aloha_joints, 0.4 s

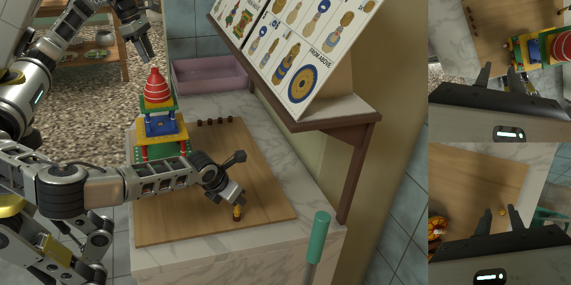R joints 96 44 -110 75 -76 41 -10, 626 -228 101, 46 34 -82, 59 -81 0, 36. L joints 135 54 -100 112 -68 90 38, 406 198 345, 32 -11 -94, -35 -94 0, 36. Torso joints 390. Base. Camera 490 -916 775, 9 81 -58, 99 -12 -1
[2.357, 0.943, -1.745, 1.948, -1.186, 1.562, 0.664, 0.33, 1.672, 0.774, -1.917, 1.313, -1.323, 0.722, -0.183, 0.33, 0.390, 0.000, 0.000, 0.000]

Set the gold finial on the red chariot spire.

[2.357, 0.942, -1.745, 1.948, -1.186, 1.563, 0.665, 0.33, 1.625, 0.756, -1.919, 1.289, -1.332, 0.682, -0.192, 0.33, 0.390, 0.000, 0.000, 0.000]
